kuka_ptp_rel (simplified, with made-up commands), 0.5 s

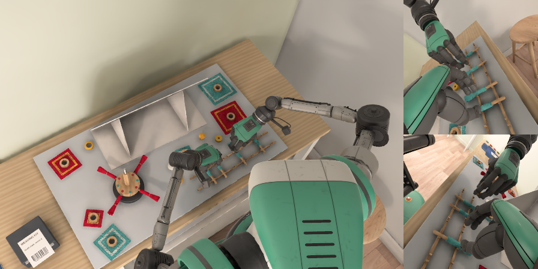R joints 59 71 -84 99 124 -52 -85, 383 -234 887, 0 12 -99, 1 99 12, 27, tips 15 26 125, 24 68 126, 6 68 125, -10 41 66, -21 39 59. L joints 28 15 -47 99 56 -70 -38, 375 -89 896, 0 -11 -99, -6 99 -11, 28, tips 15 -25 124, 24 -68 126, 6 -68 125, -10 -41 66, -21 -39 60. Torso joints 347. Base. Camera -45 374 2261, 35 -33 -88, -57 -82 8

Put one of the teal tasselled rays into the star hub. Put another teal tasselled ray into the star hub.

R: PTP_REL {A1 -1.11, A2 -0.48, A3 -0.01, A4 -1.13, A5 0.48, A6 0.32, A7 -1.76}
R: GRIP(27.3)
L: PTP_REL {A1 -0.12, A2 -0.89, A3 -1.04, A4 -2.52, A5 -0.18, A6 1.62, A7 -2.38}
L: GRIP(27.8)
